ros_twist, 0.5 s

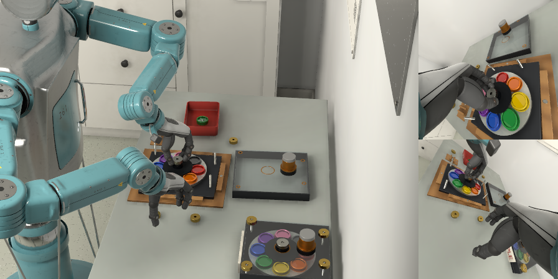R 446 -247 93, 0 0 -100, 58 81 0, 70, tips 15 4 125, 24 89 126, 6 89 125. L 425 2 65, -1 0 -100, -72 -70 0, 23, tips 15 -27 124, 24 -65 125, 6 -65 125. Base. Camera 690 -1465 1150, -10 82 -57, 99 12 -1

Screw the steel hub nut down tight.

right_twist: {linear: {x: 0.000, y: 0.000, z: 0.000}, angular: {x: 0.00, y: 0.00, z: 0.00}}
right_gripper: {position: 0.070}
right_thumb: {thumb_x: 0.000, thumb_y: 0.000, thumb_z: 0.000}
right_index: {index_x: 0.000, index_y: 0.000, index_z: 0.000}
right_middle: {middle_x: 0.000, middle_y: 0.000, middle_z: 0.000}
left_twist: {linear: {x: 0.001, y: -0.001, z: 0.001}, angular: {x: 0.00, y: 0.00, z: -1.03}}
left_gripper: {position: 0.004}
left_thumb: {thumb_x: 0.002, thumb_y: -0.020, thumb_z: -0.007}
left_index: {index_x: -0.002, index_y: 0.013, index_z: -0.005}
left_middle: {middle_x: 0.000, middle_y: 0.015, middle_z: -0.005}
cmd_vel: {linear: {x: 0.000, y: 0.000}, angular: {z: 0.000}}
